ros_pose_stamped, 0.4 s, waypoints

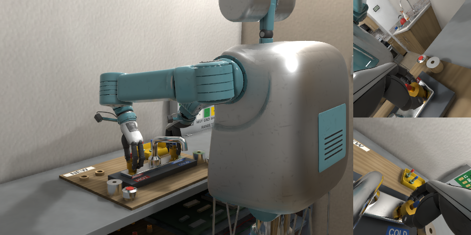R 440 -62 73, 0 1 -100, 92 -38 -1, 33, tips 13 22 124, 23 70 125, 6 70 125. L 445 141 73, -1 0 -100, 97 -25 -1, 33, tips 15 -21 124, 24 -70 125, 6 -69 125. Base. Camera -545 1053 546, 64 -73 -23, -75 -66 0
right_pose: {position: {x: 0.4402, y: -0.0615, z: 0.0732}, orientation: {x: -0.831, y: -0.557, z: 0.000, w: 0.003}}
right_gripper: {position: 0.0333}
right_thumb: {thumb_x: 0.0128, thumb_y: 0.0215, thumb_z: 0.1242}
right_index: {index_x: 0.0233, index_y: 0.0700, index_z: 0.1252}
right_middle: {middle_x: 0.0062, middle_y: 0.0696, middle_z: 0.1249}
left_pose: {position: {x: 0.4445, y: 0.1413, z: 0.0731}, orientation: {x: -0.791, y: -0.612, z: 0.003, w: 0.001}}
left_gripper: {position: 0.0330}
left_thumb: {thumb_x: 0.0155, thumb_y: -0.0214, thumb_z: 0.1245}
left_index: {index_x: 0.0242, index_y: -0.0702, index_z: 0.1255}
left_middle: {middle_x: 0.0062, middle_y: -0.0686, middle_z: 0.1255}
base: {forward: 0.0000, left: 0.0000, turn_left: 0.000}

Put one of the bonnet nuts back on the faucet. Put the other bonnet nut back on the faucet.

right_pose: {position: {x: 0.4400, y: -0.0616, z: 0.0724}, orientation: {x: -0.568, y: -0.823, z: 0.002, w: 0.002}}
right_gripper: {position: 0.0396}
right_thumb: {thumb_x: 0.0138, thumb_y: 0.0183, thumb_z: 0.1243}
right_index: {index_x: 0.0233, index_y: 0.0734, index_z: 0.1252}
right_middle: {middle_x: 0.0061, middle_y: 0.0730, middle_z: 0.1250}
left_pose: {position: {x: 0.4452, y: 0.1413, z: 0.0728}, orientation: {x: -0.507, y: -0.862, z: 0.001, w: 0.000}}
left_gripper: {position: 0.0407}
left_thumb: {thumb_x: 0.0153, thumb_y: -0.0182, thumb_z: 0.1245}
left_index: {index_x: 0.0242, index_y: -0.0740, index_z: 0.1255}
left_middle: {middle_x: 0.0062, middle_y: -0.0737, middle_z: 0.1256}
base: {forward: 0.0001, left: -0.0002, turn_left: 0.000}
